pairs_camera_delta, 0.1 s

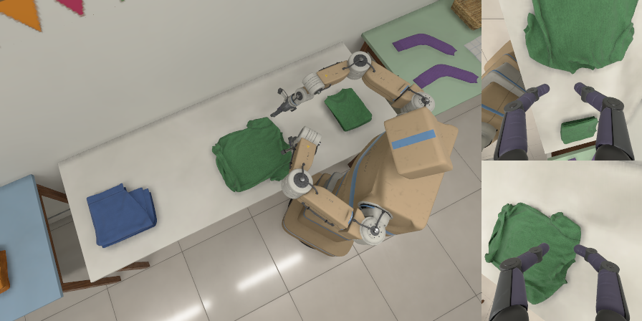R 182 -251 1470, -43 19 88, 65 -61 45, 40, tips 0 -29 146, 0 28 146. L 262 -52 1399, 1 12 99, -43 -90 11, 40, tips 0 29 146, 0 -28 146. Base. Camera 1512, -2 -33 -94

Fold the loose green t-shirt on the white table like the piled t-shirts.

R: position x=+0 y=+8 z=+25 rotation rx=+0.0 ry=+0.0 rz=+0.0 grip=-1 thumb thumb_x=+0 thumb_y=+0 thumb_z=+0 index index_x=+0 index_y=+0 index_z=+0 | L: position x=-1 y=+9 z=+25 grip=+1 thumb thumb_x=+0 thumb_y=+0 thumb_z=+0 index index_x=+0 index_y=+0 index_z=+0 | base forward=+0 left=+0 turn_left=+0.0
